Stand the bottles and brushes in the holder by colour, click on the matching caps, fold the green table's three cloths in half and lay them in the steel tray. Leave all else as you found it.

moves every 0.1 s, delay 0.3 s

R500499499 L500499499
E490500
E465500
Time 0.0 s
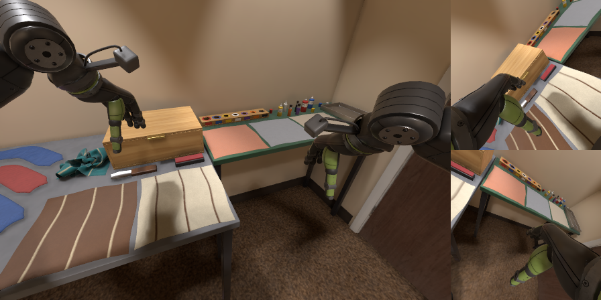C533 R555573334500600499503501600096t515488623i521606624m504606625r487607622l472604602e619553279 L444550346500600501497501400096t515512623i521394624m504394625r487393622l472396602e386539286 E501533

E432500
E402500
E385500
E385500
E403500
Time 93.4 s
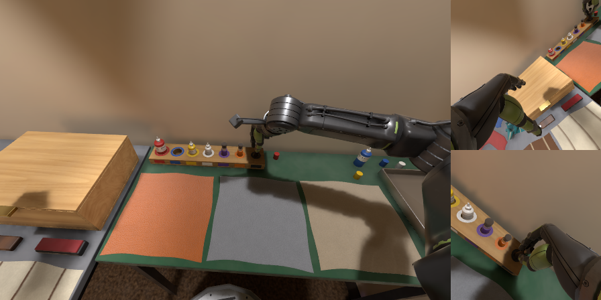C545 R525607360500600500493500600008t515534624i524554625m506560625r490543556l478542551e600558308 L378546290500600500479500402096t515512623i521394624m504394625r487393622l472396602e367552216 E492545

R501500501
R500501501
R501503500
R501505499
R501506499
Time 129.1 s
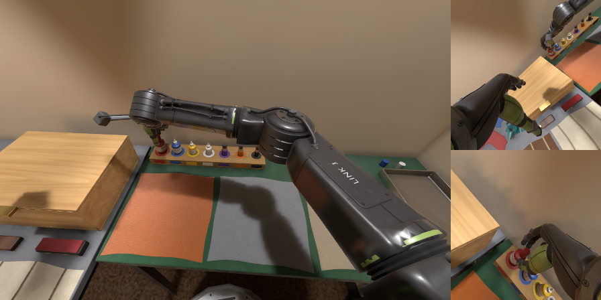C545 R442602365492599509470489595032t515524625i524570625m506570625r490540566l478539560e529559319 L379546290500600500479500402096t515512623i521394624m504394625r487393622l472396602e367552216 E492545

R527485485499503500500e525487506
R536493488499503499500 Le500501500
R540498491499504499500m500501501
R541500493499504500500
R541502494498504500500
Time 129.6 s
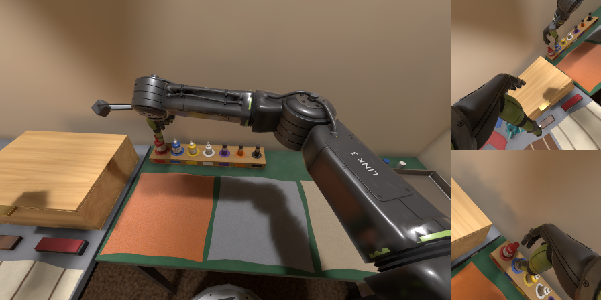C545 R450592360492599509473490596032t515523625i524570625m506570625r490540566l478539560e537551321 L379545290500600500479500402096t515512623i521394624m504394625r487393622l472396602e367552217 E492545

R541501494498504499500
R541501493499503499500
R541500493499503499500
R541500494499504499500
R541501494499504500500e532499494
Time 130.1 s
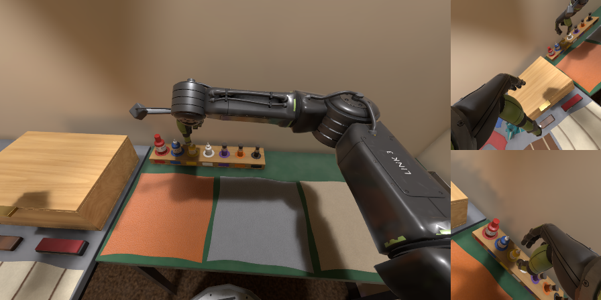C545 R472594357494600508480491598033t515523625i524570625m506571626r490540566l478539560e556552323 L379546290500600500479500402096t515512623i521394624m504394625r487393622l472396602e367552216 E492545

R541501494499504500500e534498492 Le500500499
R541501494499504499500e534498490
R541501493498504499500
R540499494499504500500
R541500494499504499500
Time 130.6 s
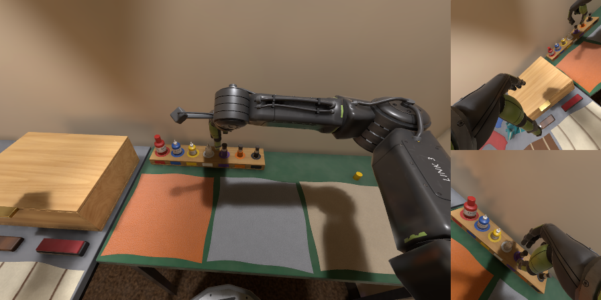C545 R495595354495600507487492599033t515523625i524570625m506571626r490540566l478539560e576553320 L378547290500600500479500402096t515512623i521394624m504394625r487393622l472396602e367552216 E492545

R541501494499503499500
R540501494499503500500
R540501494499504500500
R540501494499504499500e529497477
R540501494499504499500
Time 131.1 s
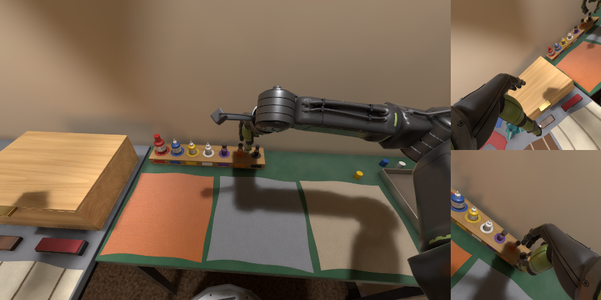C545 R517595351496600506494494600033t515523625i524570625m506571626r490540566l478539560e595554312 L378546290500600500479500402096t515512623i521394624m504394625r487393622l472396602e367552216 E492545

R541500494499504500500
R541501494499504500500
R541501495499504500500
R540501494499504499500
R540501494499504499500
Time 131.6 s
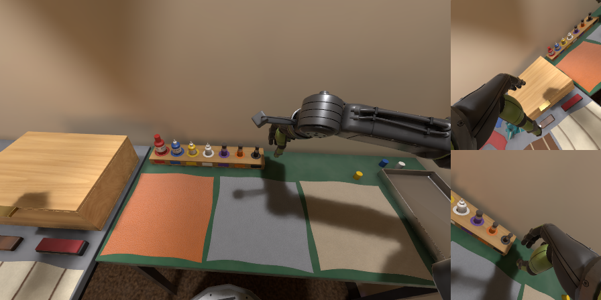C545 R539596348497600505502495600033t515523625i524570625m506571626r490540566l478539560e612554298 L378546290500600500479500402096t515512623i521394624m504394625r487393622l472396602e367553216 E492545

R540501494499503500500
R541501495499503500500
R540501495499504500500
R540500495499504500500
R540501495499504499500
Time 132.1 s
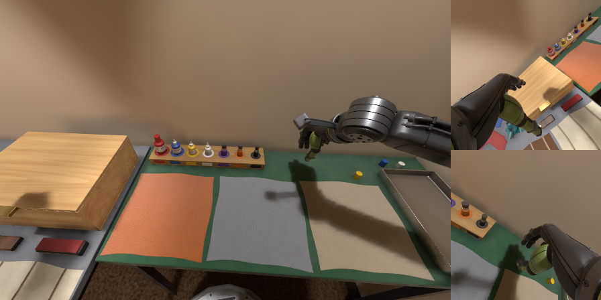C545 R561597345498600503509497600033t515523625i524570625m506571626r490540566l478539560e625555279 L378546290500600500479500402096t515512623i521394624m504394625r487393622l472396602e367553216 E492545

R540501495499504499500
R540501495499504500500
R540501494500504500500
R540501495500504499500
R537506497499504499500e503501479
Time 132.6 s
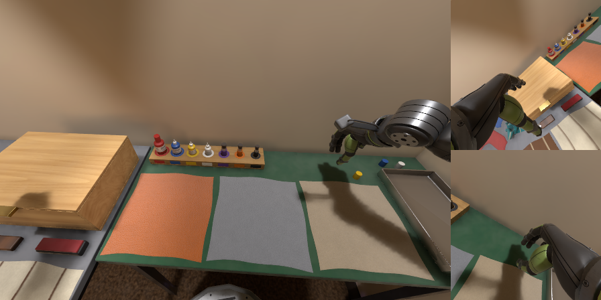C545 R583597342499600501516499599033t515523625i524570625m506571626r490540566l478539560e631554261 L378546290500600500479500402096t515512623i521394624m504394625r487393622l472396602e366553216 E492545

R531513500499503500500e502502485
R525522503499502500500e501501492
R521530507500502500500e501500499
R514533507e500501503
R507532504500501500500
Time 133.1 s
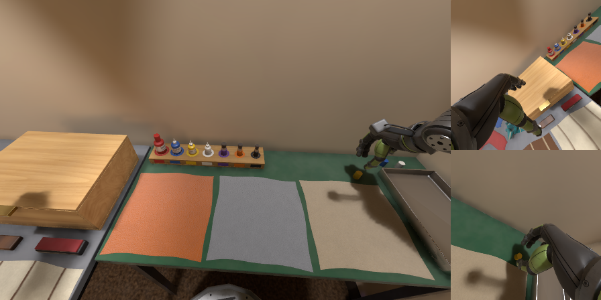C545 R603601340500600500523500597033t515523625i524570625m506571626r490540566l478539560e633554248 L378546290500600500479500402096t515512623i521394624m504394625r487393622l472396602e366553217 E492545

R503526502
R501518501
R500511500
R500505500
hold
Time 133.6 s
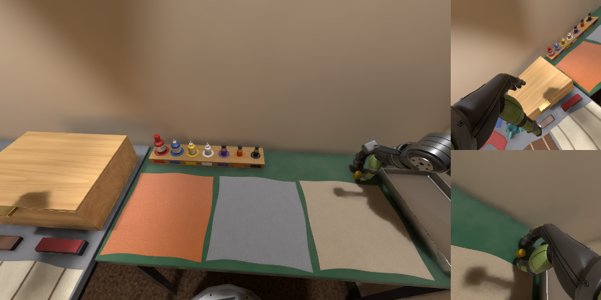C545 R609618342500600500524500597033t515523625i524570625m506571626r490540566l478539560e633554249 L378546290500600500479500402096t515512623i521394624m504394625r487393622l472396602e366552216 E492545

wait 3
R499499501
R498499502
hold
hold
R500500500
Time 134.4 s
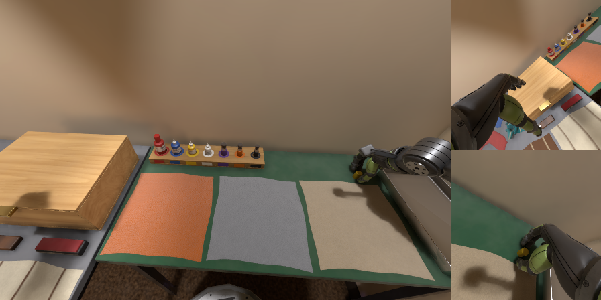C545 R608620342500600500524500597033t515523625i524570625m506571626r490540566l478539560e633554250 L378546290500600500479500402096t515512623i521394624m504394625r487393622l472396602e366552216 E492545

hold
R501500500
R502499500
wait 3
Rt500506500i500496501m500494500
hold
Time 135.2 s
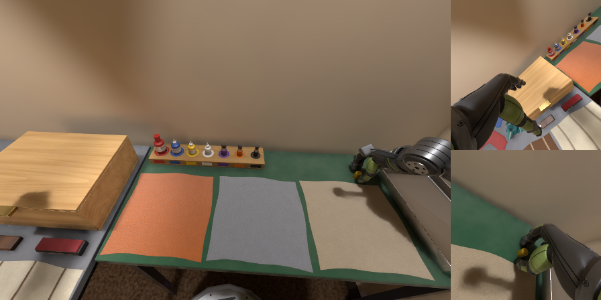C545 R609620343500600500524500597033t515523625i524570625m506571626r490540566l478539560e632554250 L378546290500600500479500402096t515512623i521394624m504394625r487393622l472396602e366552216 E492545

Rt500506500i500495500m500494500
Rt500505500i500493500m500494500
Rt500505500i500493500m500494500
Rt500505500i500494500m500494500
Rt500505499i500493499m500494499
Rt500500499i500493499m500499499
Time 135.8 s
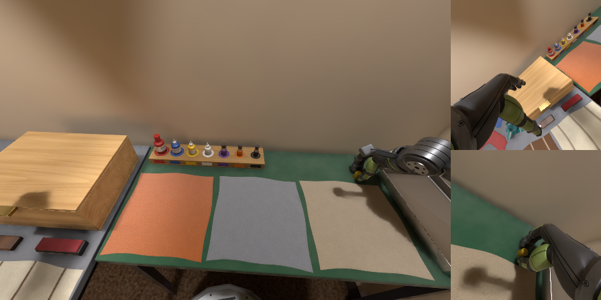C545 R609620343500600500524500597018t515530625i524563626m506563626r490540566l478539560e632554250 L378546290500600500479500402096t515512623i521394624m504394625r487393622l472396602e366552216 E492545

Rt500506498i499497499m500496498
Rt501517495i498495498m500493497r500500498l501500498
Rt503526491i498492496m499489495r500500497
Rt502520494i499492497m499491496l501501497
Ri498491497m499490496r500500497l501500497
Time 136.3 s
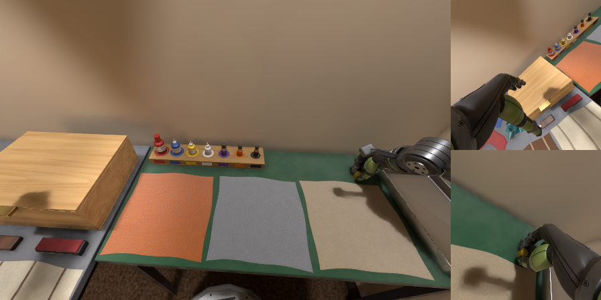C545 R609620343500600500524500597012t515531624i524557626m506559625r490540566l478539560e632554250 L378546290500600500479500402096t515512623i521394624m504394625r487393622l472396602e366552216 E492545

Rm500489495r500500497l501500497
Rt503518493i497490496r500500497l500500498
Rt503519493i498489496r500500497l500500498
Rl500500498
R500495499t503520493m499489495r500501497l500501498
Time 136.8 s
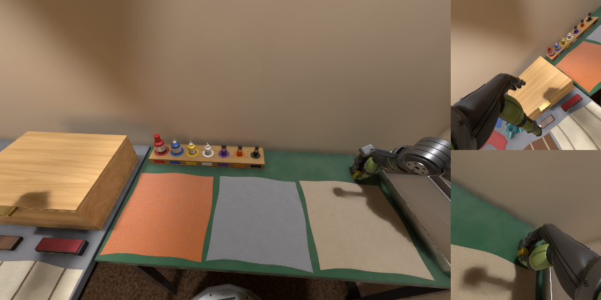C545 R609620343500600500524500597009t515534624i524558626m506559626r490540561l479539555e632554250 L378546290500600500479500402096t515512623i521394624m504394625r487393622l472396602e366552216 E492545

R500486496t503521492l500501498
R498476494i497489496m499488495
R493468493500499499500t503522492r499501499l500501499
R487465493i498488495l500501499
R481467495500498500500t503523491i498487495m500488494r500501499
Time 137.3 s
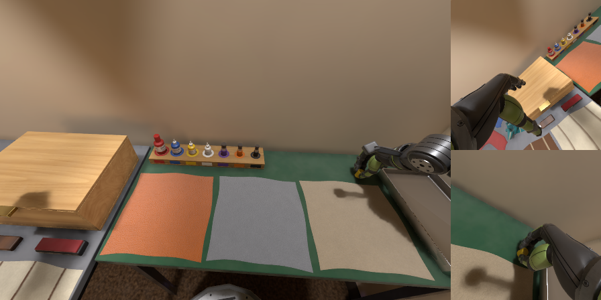C545 R609616341500600500524500597009t515534624i524558626m505559625r490541558l479540552e633554248 L378546290500600500479500402096t515512623i521394624m504394625r487393622l472396602e366552216 E492545

R473475499499496500500t503524490i498486494r500501499l500501499
R465485505499496500500i497487495
R461492508500496500500r500501499
R461494509500495500500
R461494509499495500500
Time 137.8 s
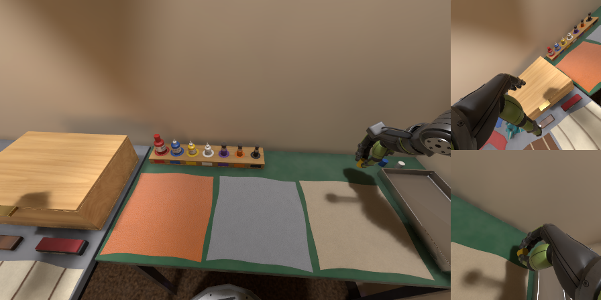C545 R598600339501600500520500598006t515536624i525556625m505558625r490542556l478542551e633553248 L378546290500600500479500402096t515512623i521394624m504394625r487393622l472396602e366552217 E492545

R461494508499495500500
R461493508500495501500
R461493508500495501500i496486494e489497533 Le501500500
R461493508500495500500
R462493508500495500500
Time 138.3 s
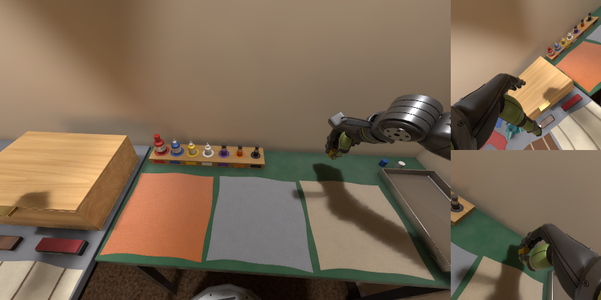C545 R576596344501600500511500599007t515536624i525558626m505558625r490543556l478542551e630555265 L378546290500600500479500402096t515512623i521394624m504394625r487393622l472396602e366552216 E492545

R462495508500495500500
R461495508500496500500
R461496507500496500500
R462498507501496500500
R461499508501496500500e476496529
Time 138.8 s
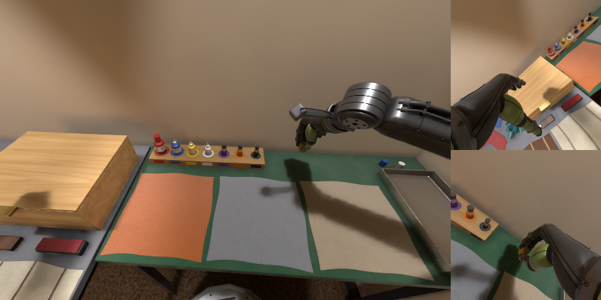C545 R554593348500600500502500600007t515536624i524558626m505558625r490543556l478542551e622554284 L378546290500600500479500402096t515512623i521394624m504394625r487393622l472396602e366553216 E492545

R461500508500496500500
R461499508500496500500
R461500508500496500500
R462500507500496500500
R461499507500496501500
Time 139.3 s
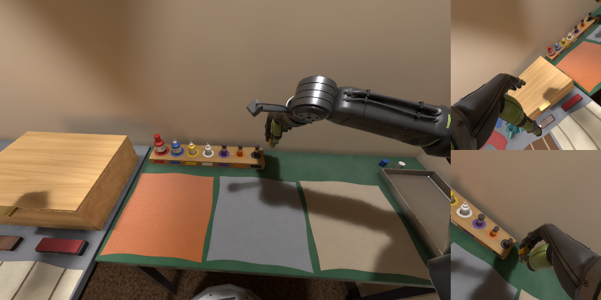C545 R532593352501600500494500600007t515536624i524558626m505558625r490543556l478542551e608552301 L378546290500600500479500402096t515512623i521394624m504394625r487393622l472396602e367553216 E492545

R461499508501496501500t502522491i497485493e467497519
R462499508501496500500e466494517
R463499507501496500500
R462499507500496501500
R461499507500496501500
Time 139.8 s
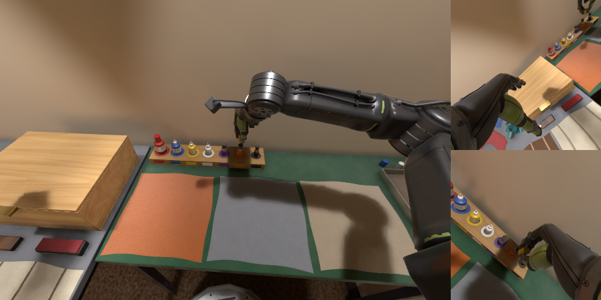C545 R510593356500600500487500599007t515536624i525557625m505558625r490543556l478542551e590552314 L378546290500600500479500402096t515512623i521394624m504394625r487393622l472396602e367553216 E492545

R461499507501496500500
R462499507501496500500
R462499507501496500500
R465502506501496501500e466498504
R471508505500497501500
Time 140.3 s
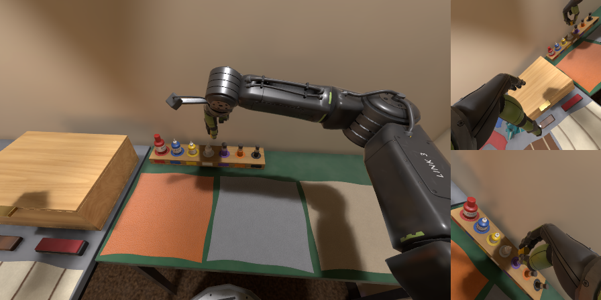C545 R488593361501600500479500598007t515536624i525557625m505558625r490543556l478542551e571551321 L378546290500600500479500402096t515512623i521394624m504394625r487393622l472396602e367552216 E492545

R480511503500498501500
R487511501501498500500
R494507501
R499502500
R501499499500500501500
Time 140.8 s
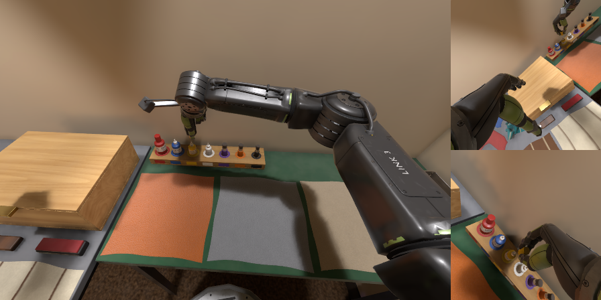C545 R472597364500600500473501596007t515535624i525557625m505558625r490543556l478542551e555552323 L379546290500600500479500402096t515512623i521394624m504394625r487393622l472396602e367552216 E492545

hold
R501499499i495485494
hold
hold
R502499498
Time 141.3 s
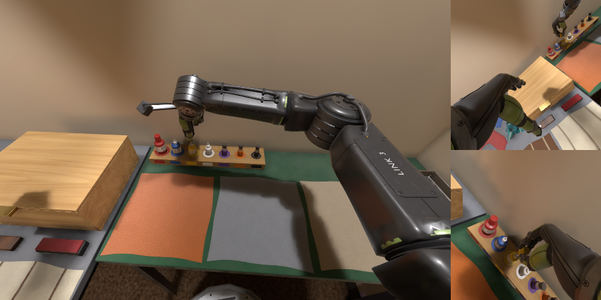C545 R470599364500600500473500596007t515535624i525557625m505558625r490543556l478542551e553554323 L379546290500600500479500402096t515512623i521394624m504394625r487393622l472396602e367552216 E492545

hold
hold
hold
R501501496506500498500
R501504494511500497500
R501505495509500498500
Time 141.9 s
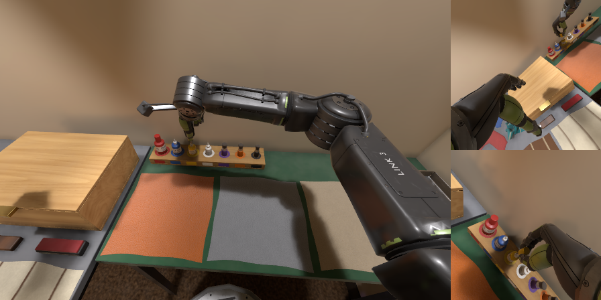C545 R470599364500600500473500596008t515535624i523558625m505558625r490543556l478542551e554554323 L379546290500600500479500402096t515512623i521394624m504394625r487393622l472396602e367552216 E492545

R501505498
R501506499
R501506499
R501503499
hold
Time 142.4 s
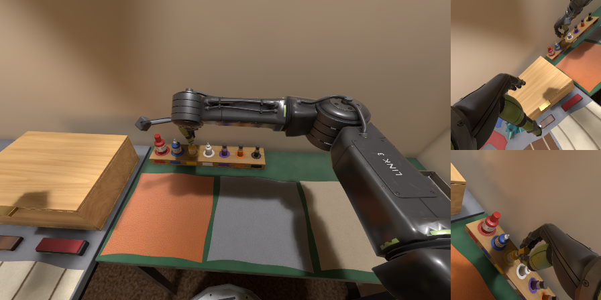C545 R471601362503599512473490596008t515535624i523558625m505558625r490543556l478542551e554554323 L379546290500600500479500402096t515512623i521394624m504394625r487393622l472396602e367552216 E492545

hold
R501499500
R500500501t501522491m501488494
R500502500
R501503499
R501504499
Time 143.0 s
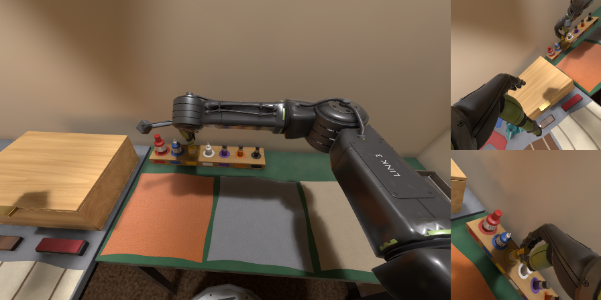C545 R470603362503599512473490596008t515535624i523558625m505558625r490543556l478542551e554556323 L379546290500600500479500402096t515512623i521394624m504394625r487393622l472396602e367552216 E492545

R501504499
R501504500
R501503499
R502504499
R502506499
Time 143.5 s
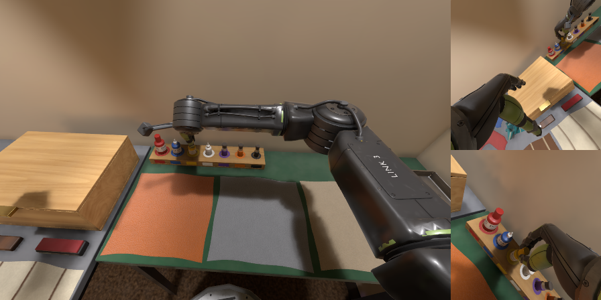C545 R470605363503599511473490596008t514535624i523558625m506558625r490543556l478542551e553557323 L379546290500600500479500402096t515512623i521394624m504394625r487393622l472396602e367552216 E492545

R502507499
R501507499
hold
hold
R502504499
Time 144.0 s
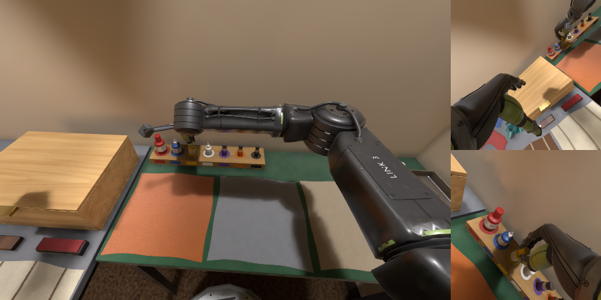C545 R470606363503599512473489596008t514535624i523558625m506558625r490543556l478542551e553558323 L379546290500600500479500402096t515512623i521394624m504394625r487393622l472396602e367553217 E492545

R502502499
R502500499
R501497499e500495500
R501496499
R501495500
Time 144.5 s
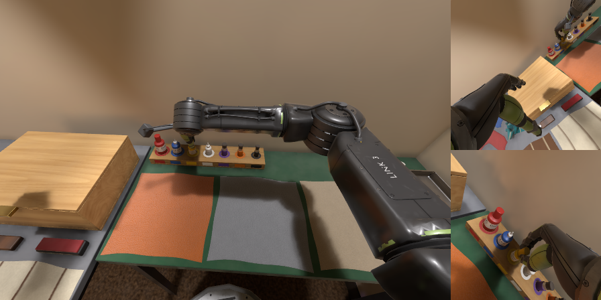C545 R470606363503599512473489596008t514535624i523558625m506558625r490543556l478542551e553558323 L379546290500600500479500402096t515512623i521394624m504394625r487393622l472396602e367553216 E492545

hold
R501497499
hold
hold
R501500499
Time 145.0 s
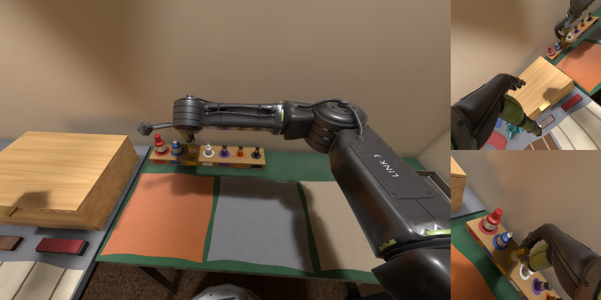C545 R470604363503599511472490596008t514535624i523558625m506558626r490543556l478542551e553556323 L379546290500600500479500402096t515512623i521394624m504394625r487393622l472396602e367552216 E492545

R501502499t503523491m499488494
R501502499
R501501499
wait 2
Rt503517494i499488495m501491495
Rt501506499i500496499m500497499
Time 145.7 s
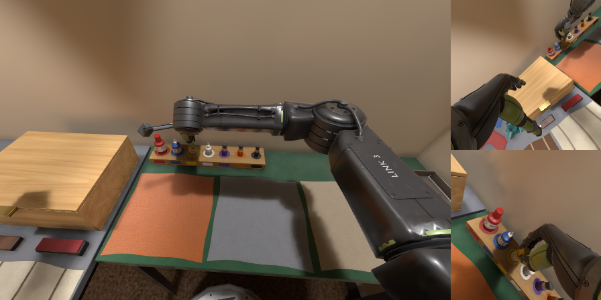C545 R470605363503599511473490596008t514535624i523558625m505558625r490543556l478542551e553557323 L379546290500600500479500402096t515512623i521394624m504394625r487393622l472396602e367552216 E492545

Rt500499500i500501500m500501500
Rt499497500i499504500m499503500
Rt500495500i499505500m500505500
Rt500490500i500511500m500511500r500499504l500498503
Rt501492500i500510500m501510500l500499503
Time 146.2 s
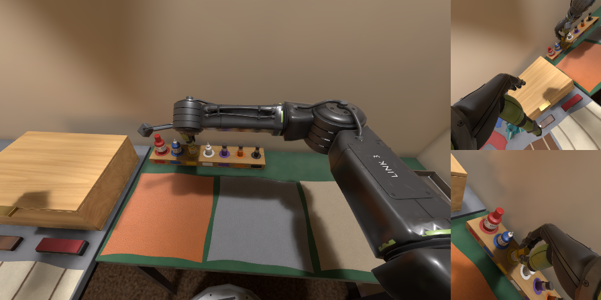C545 R470605363503599511473490596011t514533624i524559626m505559626r490543556l478542551e553557323 L379546290500600500479500402096t515512623i521394624m504394625r487393622l472396602e367553216 E492545

Rt501495500i500506500m501505500r500498507l501498506
Rt501499500i500501500r500499504l501499503
Rm501499500
Rr500500502l500500502
hold
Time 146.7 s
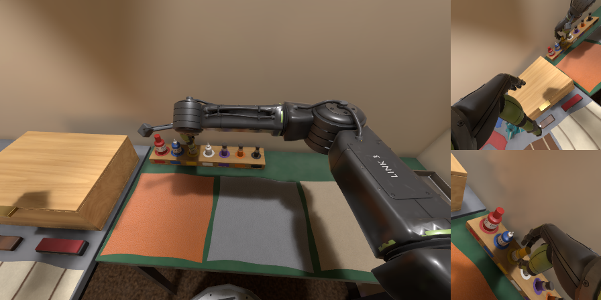C545 R470606363503599511473490596031t515524624i523570625m506570625r490541561l478540555e553557323 L379546290500600500479500402096t515512623i521394624m504394625r487393622l472396602e367552216 E492545

Rr500500502
Rr500500502l500500502
hold
R501497500
R501489499
R503480498l501499500
R511475494500502501500
R520475490500504501500
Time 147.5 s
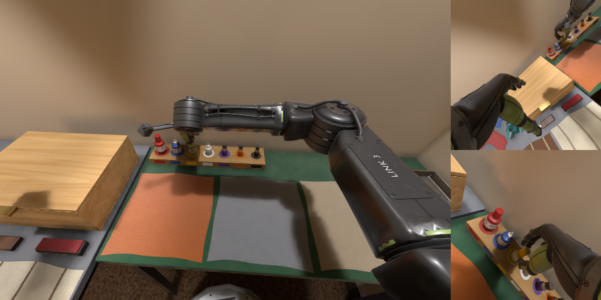C545 R470605363503599511473490596030t515524624i523569625m506569625r490541566l478540559e553556323 L379546290500600500479500402096t515512623i521394624m504394625r487393622l472396602e367552216 E492545

R531485490500505501500e525489498
R539495493500506501500 Le500500499
R543500496500508501500
R544501497499508501500
R544503497499507500500
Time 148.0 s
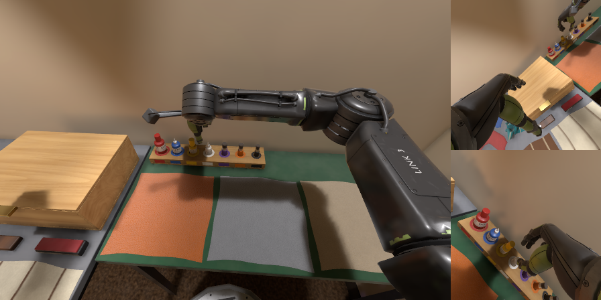C545 R480594360502599512479489597030t515524624i523569625m506569625r490541566l479539559e561550323 L379546290500600500479500402096t515512623i521394624m504394625r487393622l472396602e367552217 E492545

R543501497500507501500
R543501497500508501500
R543502497500508501500
R543502497500507501500
R543502497500507500500e531500483
